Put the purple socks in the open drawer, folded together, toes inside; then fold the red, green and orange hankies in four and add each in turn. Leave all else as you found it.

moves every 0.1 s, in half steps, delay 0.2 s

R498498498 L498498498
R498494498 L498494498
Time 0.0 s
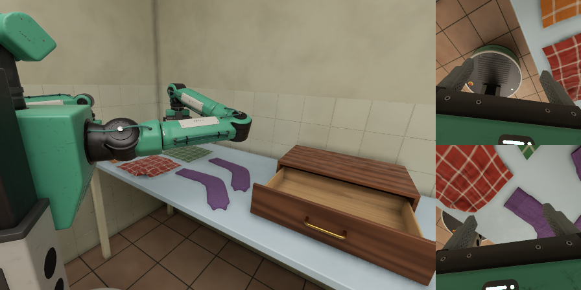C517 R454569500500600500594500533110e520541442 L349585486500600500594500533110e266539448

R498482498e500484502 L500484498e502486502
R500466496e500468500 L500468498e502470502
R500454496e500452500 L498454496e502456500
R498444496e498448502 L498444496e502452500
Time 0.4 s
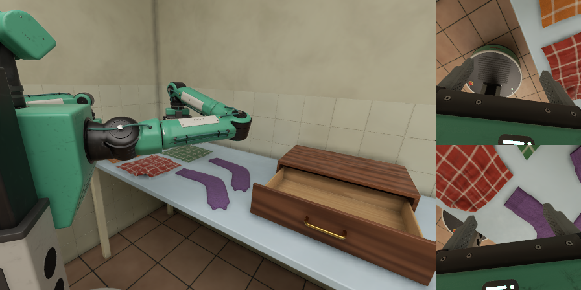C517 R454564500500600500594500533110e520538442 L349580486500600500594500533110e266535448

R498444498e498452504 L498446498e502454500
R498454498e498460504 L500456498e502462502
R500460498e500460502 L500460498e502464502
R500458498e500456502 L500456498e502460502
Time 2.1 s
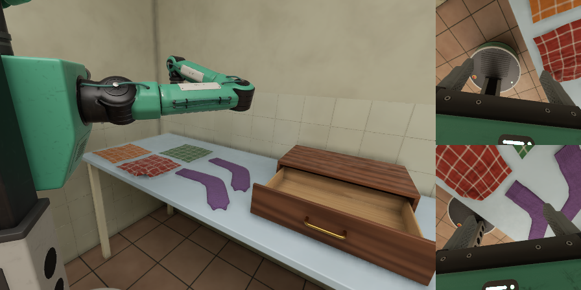C517 R454540500500600500594500533110e520512442 L349555486500600500594500533110e265509448

B501499484
B502498475
B503498466
B503498458
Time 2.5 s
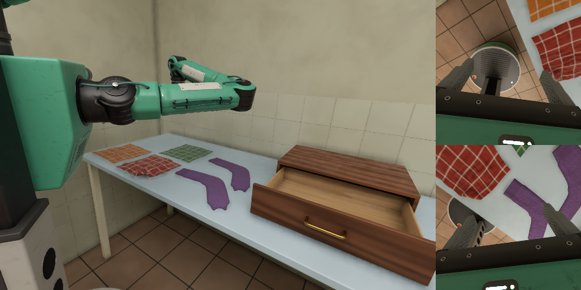C517 R459540498500600500596500529110e524512436 L354555488500600500596500529110e269509454

B504497450
B504496443
B505496437
R500498498 B505496431
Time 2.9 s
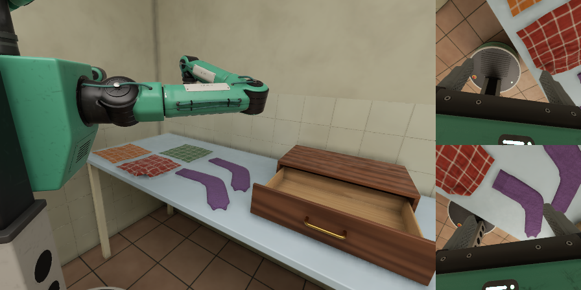C517 R475540488500600500598500518110e533512417 L370555491500600500598500518110e284509470

B506495426
B506495422
L498498498 B506495418
B506495416
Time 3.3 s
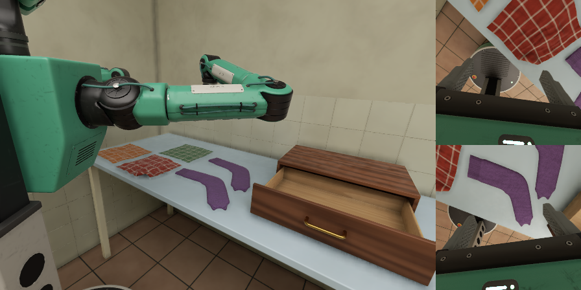C517 R503540465500600500600500494110e542512385 L401555492500600500600500495110e309509489

B506495414
B506495414
B506494415
B507494417
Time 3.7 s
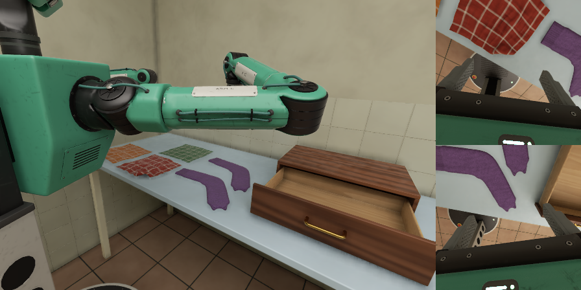C517 R523540438500600500596500473110e543512347 L429555487499600500596500473110e343509505

B506495419
B506496422
B505495426
B505496431
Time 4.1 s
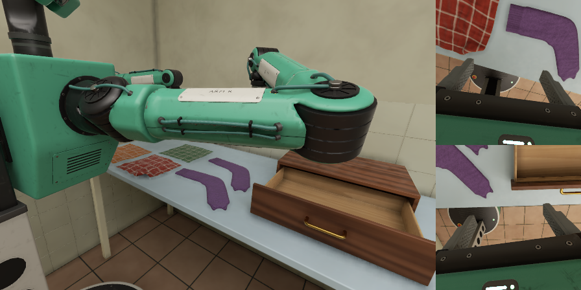C517 R538540404500600500587500451110e536512311 L458555473499600500587501451110e379509512

B505496437
B505497443
B504497451
B503498459
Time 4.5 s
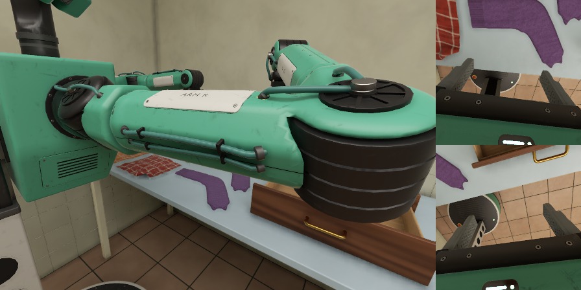C517 R543540374500600500576500435110e524512285 L479555458499600500576501435110e407509511

B502498467
B502498475
B501499484
B501500492
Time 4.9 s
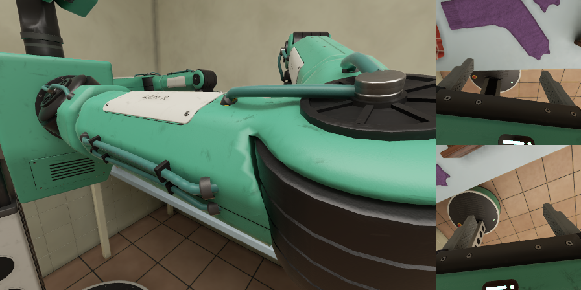C517 R544540357500600500568500426110e516512271 L489555447499600500568501427110e422509509

hold
hold
hold
hold
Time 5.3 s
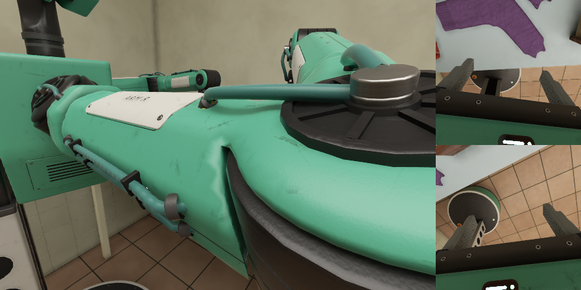C517 R543540354500600500566500425110e515512270 L491555445499600500566500425110e425509508

R495504514500504500497 L497502514500500500497
R493510536500508500490 L499506532500498500490
R487520564500514500500 L502512558
R485528585500520500491 L503516578498496498491
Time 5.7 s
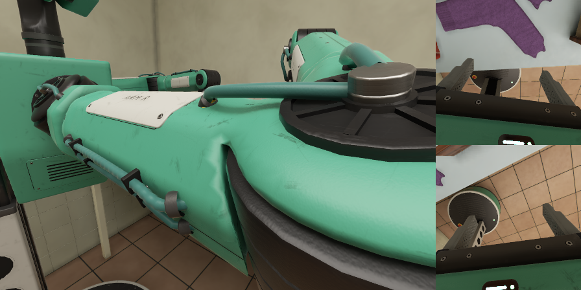C517 R543541357499600500564500423100e516510272 L491556448499600500567501425100e423510510

R482536601502524500500 L502520592498494498500
R480538609502526500492e547442582 L504522600500494498492
R480540611502528500500 L504522602500494498500
R481540613502528500491 L504522602500496498491
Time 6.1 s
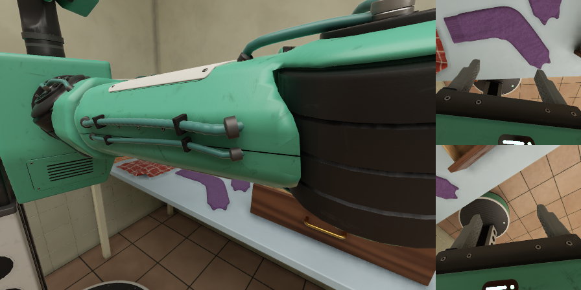C517 R541547374499600500553500415083e525499285 L492560463500600499569499428083e415514516

R481542613502528500500 L504522602500496500500
R481540615502528500491e537468618 L506524602500494500491e471508515
R481540615504528500500e531474621 L504524602500494498500
R481538615504528500492e525482621 L504520602500494498492
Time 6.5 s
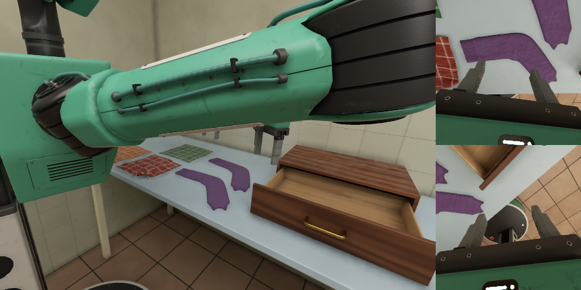C517 R537557400499600500532501405065e534491308 L494566487500600499572499430065e407516520

R479540613502528500500e519490625 L504522602500494498500
R481540613502528498491 L504522602500496498491
R481540615502528498500 L504522602500496498500
R483538613504526500493 L504522600500494498493
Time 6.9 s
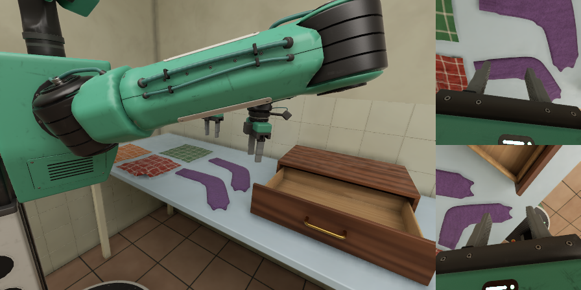C517 R534565421499600501515501401048e538488333 L495570506501600498574498433048e403518523

R484536605504524500500 L504522594
R486532594502524498497e490516604 L503518584500496498497
R489524572502518498500e489512580 L503510562
R492514548502512498500e490508556 L500506540502498500500
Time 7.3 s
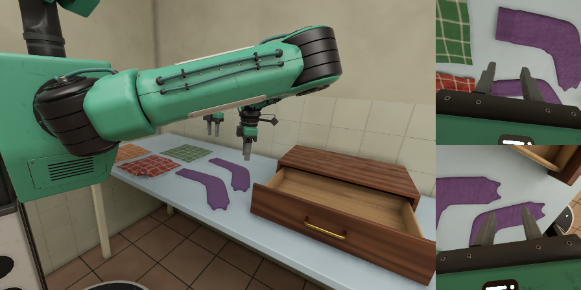C517 R531574444500600503497503400038e538491356 L497575527502600497576497435038e403521523

R495506522 L499502516502498500500
R498500506502502500500
hold
hold
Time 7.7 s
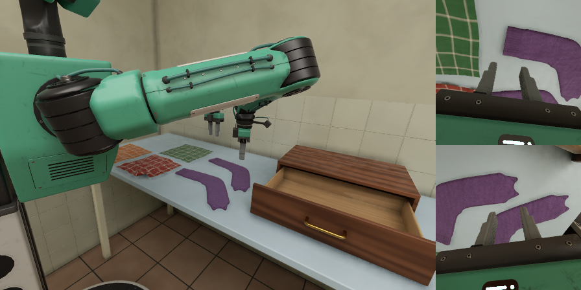C517 R530577453500600503489503401038e536492363 L497577535502600498577497437038e404521522

R500498498
hold
hold
R498496496 L498496496
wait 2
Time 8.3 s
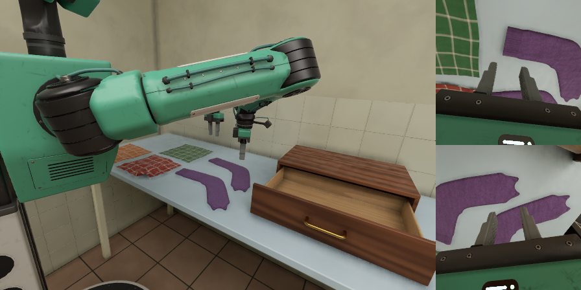C517 R530577453500600503489503401038e537492363 L497577535502600498577497437038e404521522

hold
R500512498 L500512500
R502528498 L500528498
R504550496 L502550496
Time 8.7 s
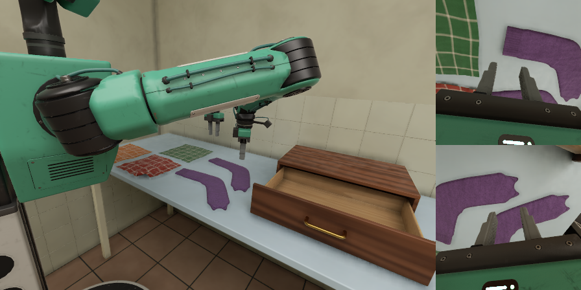C517 R530577453500600504489504401038e537492363 L497577535502600498577497437038e404522522

R504566496 L504566496e514528491
R504576496 L506576496
R504574496 L506572496
R504558496 L504558496
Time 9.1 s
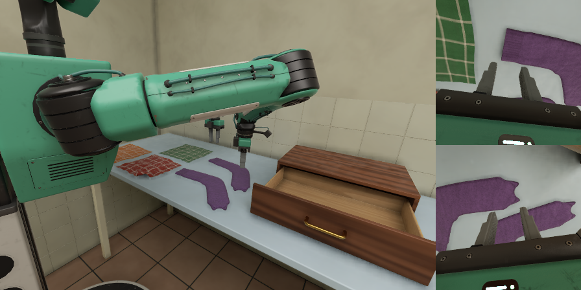C517 R531590452500600503489503401038e538499364 L498591534502600498577497437038e405527521

R502538496500500500500 L500538496
R500518496 L498516498
R498504498 L498504498
hold
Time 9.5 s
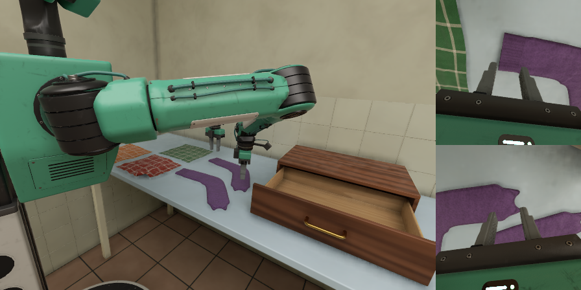C517 R532600452500600503489503401038e538505366 L499600534502600498577497437038e407532520

hold
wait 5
R494510500 L498510500
R492524502e497514516 L496526500
R490544502e495520524 L496544500
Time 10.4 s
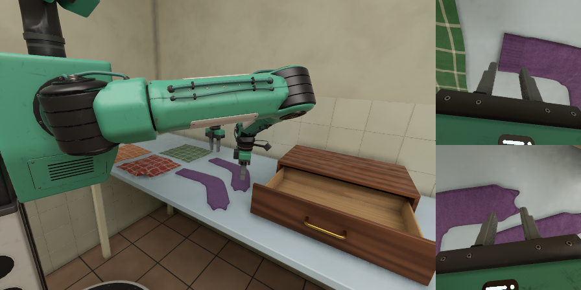C517 R532600452500600503489503401038e538505366 L499600534502600498577497437038e407533519

R492552502e495530526 L498554502502500498500
R492552502 L498554500
R496540500 L498540498
R498532498 L498532498500500500500
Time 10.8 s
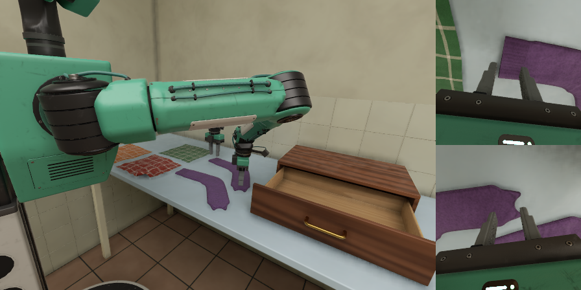C517 R531611453500600503489503401038e537510370 L499611534503600499577497437038e407538518

R498526498500500498488 L498524498500500500488
R498514502 L502514496
R498512506500500500476 L504512494500500500480
R500514510 L506512494
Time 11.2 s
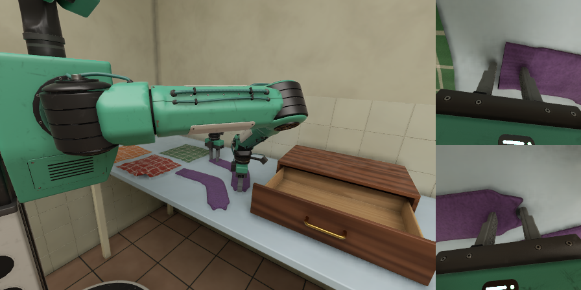C517 R531615453501600504489504401038e537512371 L499615534503600498577496436026e409540517

R499514514498498502462 L506512494500500502493
R499514514 L506512492500500502493
R500514506498500500500 L504512494500500502495
R498514498 L502512494
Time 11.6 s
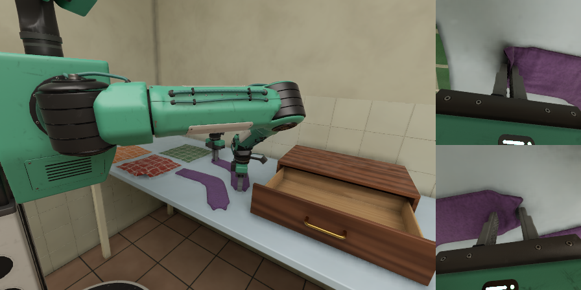C517 R531615456501600504490504401003e536513373 L501615533503600498577497437005e410541515

R500512500 L504510494
hold
hold
hold
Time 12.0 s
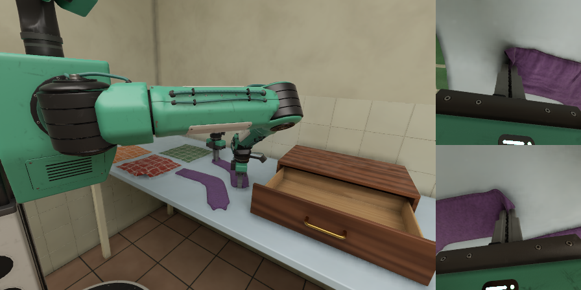C517 R531615456501600504490504401002e536513374 L502615532503600498577497437002e411541515

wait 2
R498496496 L496494494e498492502
R496474492 L492474490500498500500e492482510
R494440488500498500500 L489440486e483470517
R491410484500496500500 L481408481500498500500e477458523
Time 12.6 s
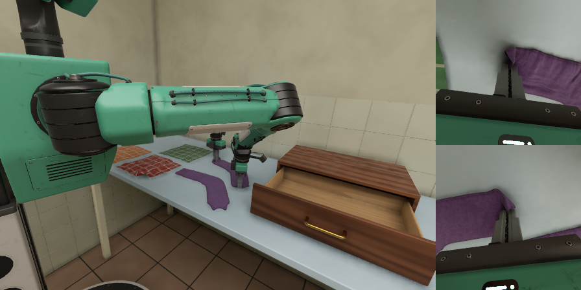C517 R531613456501600503490503401002e537512373 L501614531503600498578497437002e410539516

R485400473498494500500 L469398469500496500500e469452527
R481408465498492500500 L460408454500492502500e463460525
R474440449498490500500 L445442434500488502500e455480524
R469474433496486500500 L429474415500486502500e447494524
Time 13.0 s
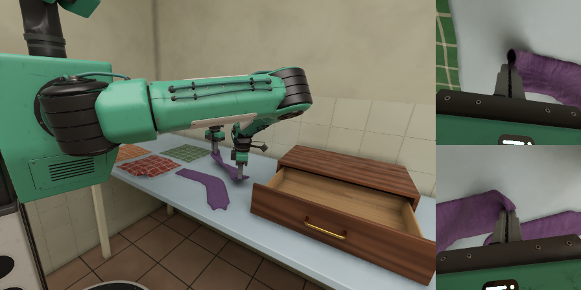C517 R528594451501600503494503400002e538500365 L496595525503600499580497440002e402530522

R465494423496484502500 L420496405500484504500e441502522
R465500423496484502500 L418502405500484504500e451506516
R463510424496484500500 L418512407502484504500e457508512
R463520430494486500500 L423522413502486506500
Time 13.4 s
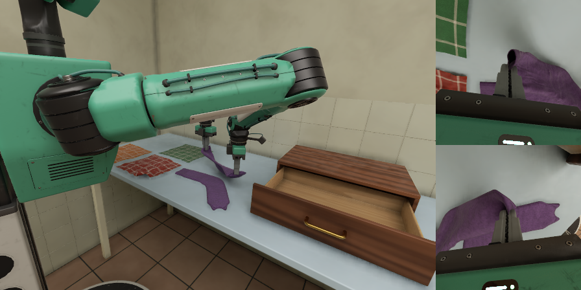C517 R522591436500600501504501400002e539496353 L481592507502600500586499448002e390529527

R462538446490490500500 L437542433504490510500
R466558461486496499500 L452560454505494514500
R467568471484498497500 L463570470505498514500
R471566477484498497500 L469568477505498514500
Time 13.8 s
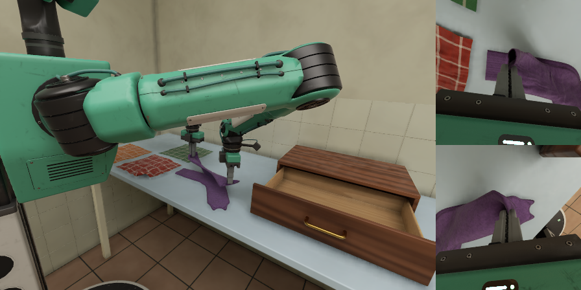C517 R515597426501600496511496401002e540499351 L468598494497600503589504454002e386532528

R475554481484500497500e501550536 L473556485507498514500
R483540483486500497516e501546524 L478540489508500512516
R493520486492500500500 L486520495e514504495
R498506490498500500526 L488506500502500502522
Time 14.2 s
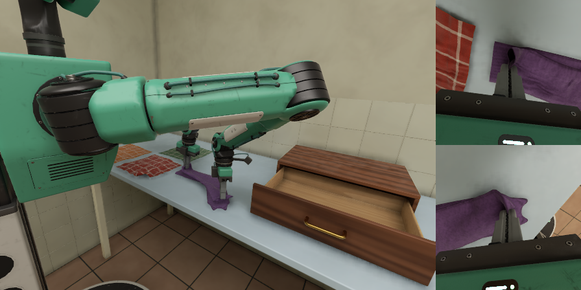C517 R509610421502599485511485402002e540507358 L462611490487599507588515456002e389538526

R498496490 L488496504
R497496486 L484496503
R499490478504500500500 L480490507498500496500
R499484472508500500507 L472482511496500492507
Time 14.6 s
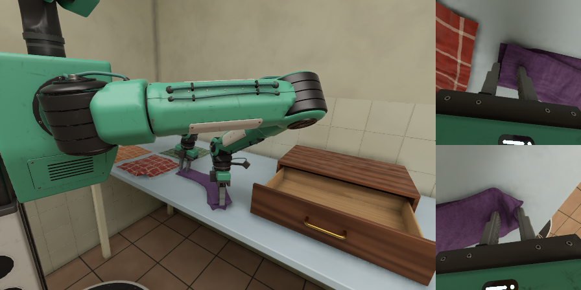C517 R509612419502599483511483402028e541508357 L460612490485599508588517456028e387537527

R499474472512500502500 L459462514494500490500
R497466480516500503506 L449444520494500490507
R496462496516500501500 L445422524494500488500
R496460512516500501505 L443410526494500490505e411454514
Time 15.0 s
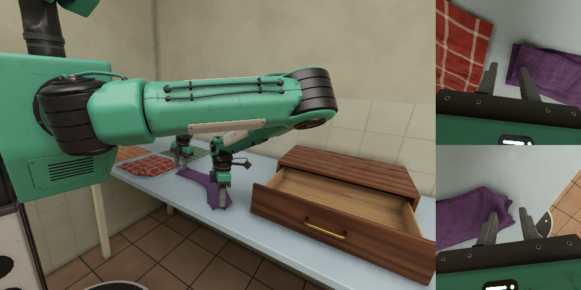C517 R509607414501600491511491401041e542505345 L452605493492600505589510455042e374534530

R495460518514500503500 L447408526494500492500e420452509
R497464518514500503500 L453418522494500494500
R498474512510500502500 L463438515496500494500
R498482506506500500500 L476458509
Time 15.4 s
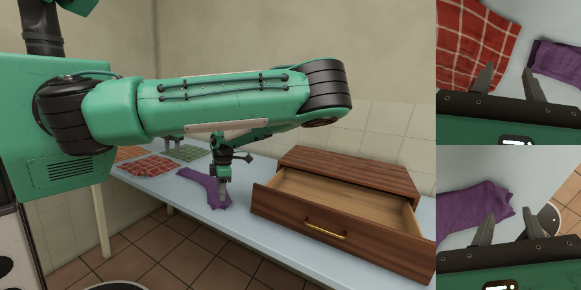C517 R508600416500600501511500401046e542502339 L442589498498600502589503455047e356525532

R500490502504500500500 L488480506
R500496500502500500503 L496492502500500500503
R500500498
hold
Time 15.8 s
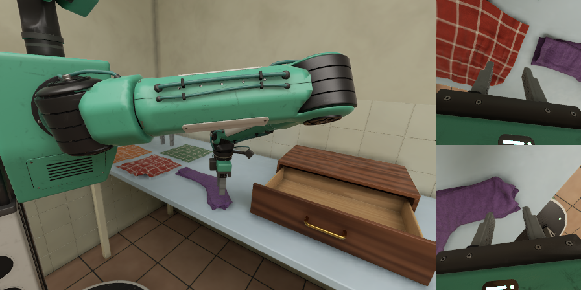C517 R508597418500600505511505401046e542502338 L438582500500600501589500455050e351523532

hold
hold
R500512500
R500530500
R500550500
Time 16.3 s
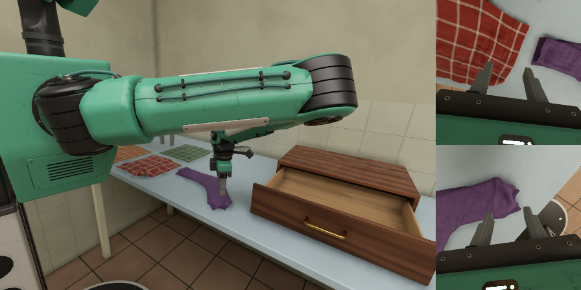C517 R508597418500600505511505401049e542503338 L438582500500600500589500455050e351523532

R500560500e503530522
R500558500e501530526
R500546500e501526518
R498536498e502520512
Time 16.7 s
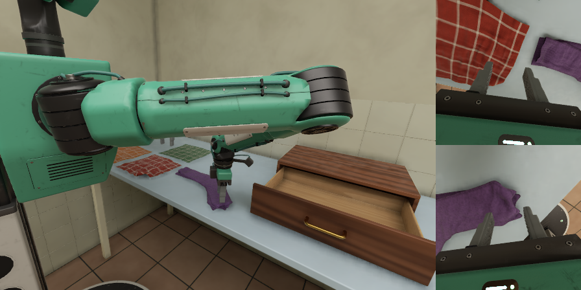C517 R509608418500600505511505401049e542508342 L438582500500600500589500455050e351523532

R498528500500500500488
R498516504500500500500
R498506508500500500476
R498508510
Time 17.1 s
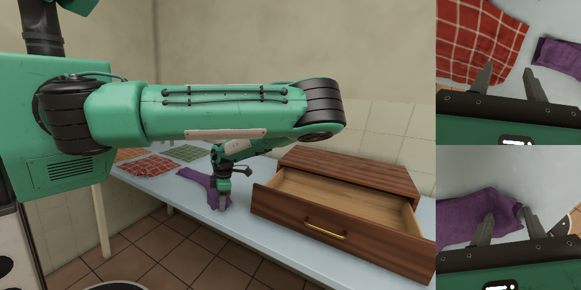C517 R509614419500600505511505401039e542511344 L438582500500600500589500455050e351522532

R498508510498500500490
R498508510
R498510510498500500493
R498510510500500500493
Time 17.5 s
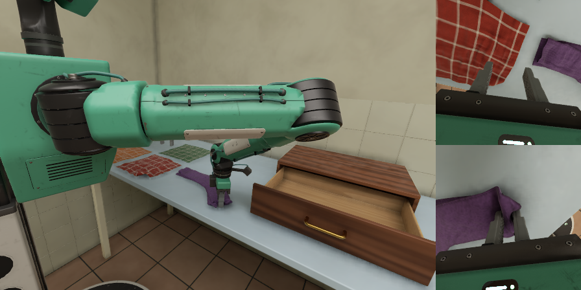C517 R508614421500600505511505401015e542511346 L438582500500600500589500455050e351523532

R498510508500500500495
R498510508
R498506506
R498496504498500500500
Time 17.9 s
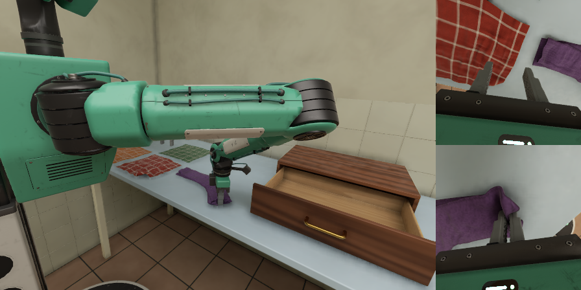C517 R508614423500600506511506401004e542512349 L438582500500600500589500455050e351523532

R500480506496500500500
R498456510494500500500
R496438512494500500500
R496440510494500500500
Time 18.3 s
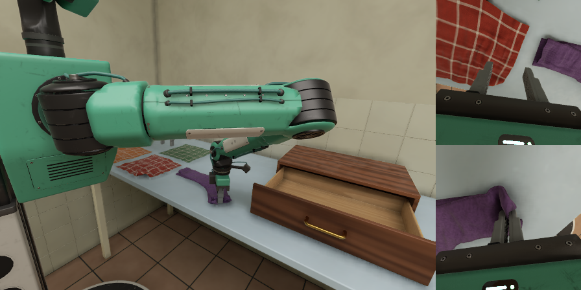C517 R508612425500600504511504401004e542509350 L438582500500600500589500455050e351523532

R498458506e496472510
R500478502e496484510
R500492500498498500500e500494504
hold
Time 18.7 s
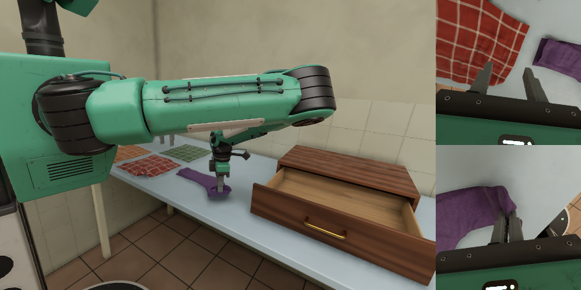C517 R508602427500600501511501401004e541504351 L438582500500600500589500455050e351523532

hold
hold
hold
hold
